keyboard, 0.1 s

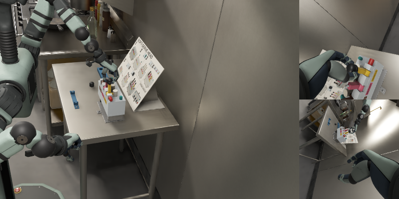R -180 836 868, 32 93 20, 21 -28 94, 28, tips 13 11 104, 13 67 106, 5 37 62, -8 34 55. L -111 870 1433, -1 100 1, -100 -1 2, 23, tips 13 -20 105, 20 -55 105, 5 -56 105, -8 -35 49. Base. Camera 1954, 6 56 83, 99 -10 0

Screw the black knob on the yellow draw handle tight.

L> a1 e11 x15 thumb 0 -5 -2 index -1 3 -1 middle 0 1 0
